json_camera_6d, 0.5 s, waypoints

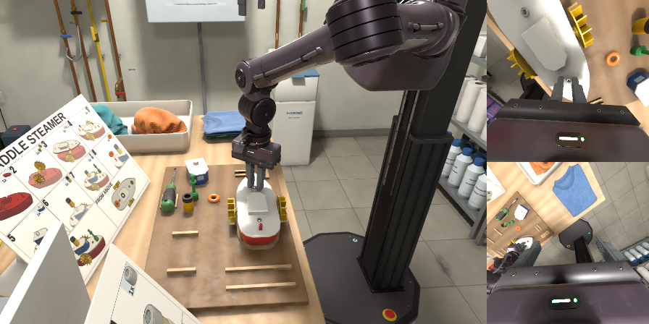R 26 -440 1030, 0 85 53, 47 -47 75, 110. L 30 55 913, 0 84 54, -86 -28 44, 16. Base. Camera 615, 0 -85 -53
{"right": {"position": [0.026, -0.440, 1.030], "rotation": [-0.883, -0.247, 0.398, 0.469, -0.473, 0.746], "gripper": 0.110}, "left": {"position": [0.030, 0.055, 0.913], "rotation": [-0.517, 0.460, -0.721, -0.856, -0.277, 0.437], "gripper": 0.016}, "base": [0.000, 0.000, 0.000]}

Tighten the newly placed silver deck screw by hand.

{"right": {"position": [0.026, -0.440, 1.029], "rotation": [-0.883, -0.247, 0.398, 0.469, -0.473, 0.746], "gripper": 0.110}, "left": {"position": [0.031, 0.055, 0.912], "rotation": [0.314, 0.507, -0.803, -0.949, 0.171, -0.263], "gripper": 0.016}, "base": [0.000, 0.000, 0.000]}
